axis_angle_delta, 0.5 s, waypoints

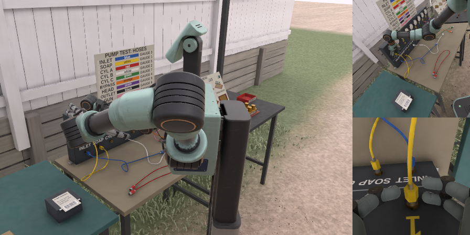R 593 -487 165, 16 -14 -98, 67 74 0, 28, tips 0 -23 129, 12 22 130, -12 22 131. L 353 99 553, 4 -94 -34, -91 11 -40, 126, tips 0 102 126, 12 -103 129, -12 -103 129. Base. Camera 101 979 981, 0 -91 -42, -100 -1 3

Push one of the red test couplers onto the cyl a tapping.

right position: -8.7 6.7 2.7; rotation: 0.14 -0.09 0.99 23.1; gripper: 2.8; thumb: 0.0 0.0 0.1; index: 0.0 0.0 0.0
left position: 0.0 0.0 0.0; rotation: -0.08 -0.99 -0.13 0.2; thumb: 0.0 0.0 0.0; index: 0.0 0.0 0.0; middle: 0.0 0.0 0.0
base: 0.0 0.0 0.0
